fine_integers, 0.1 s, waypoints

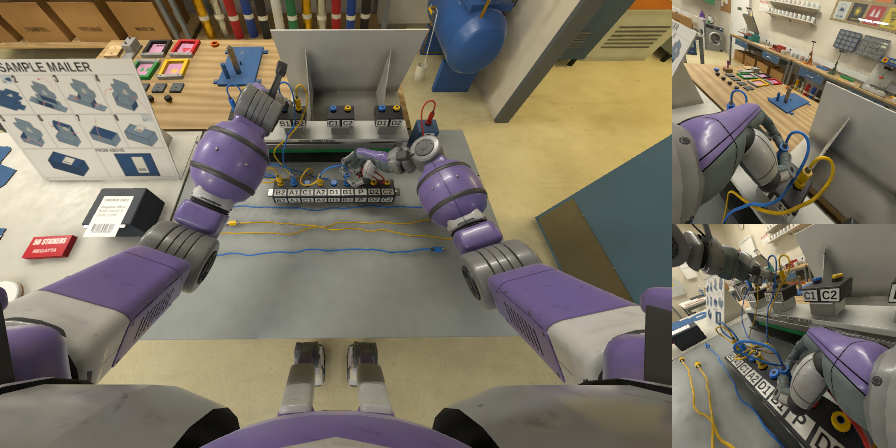R 512 -24 54, -35 66 -66, 88 47 1, 0, tips 20 37 106, 18 59 109, 7 44 64, -10 42 56. L 687 141 170, 64 -43 -64, -57 -82 -1, 2, tips 20 -35 107, 18 -58 108, 7 -45 63, -10 -43 56. Base. Head 0 63. Camera 119 0 559, 45 0 -89, 0 -100 0
51222,-2414,5443,-12077,-20290,-5541,0,1987,3682,10582,1828,5865,10861,661,4429,6411,-1001,4237,5631,68662,14142,17004,25218,-7875,11900,178,1972,-3492,10700,1831,-5842,10754,660,-4498,6261,-1016,-4274,5568,0,0,0,11,10996

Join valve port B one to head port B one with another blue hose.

51215,-2427,5427,-12143,-20250,-5378,0,1791,3545,10524,1827,5872,10557,661,4333,6987,-1002,4033,6158,68660,14108,16988,25210,-7823,11810,176,1980,-3357,10695,1842,-5947,10743,661,-4500,6292,-1018,-4370,5597,21,-15,0,27,10968
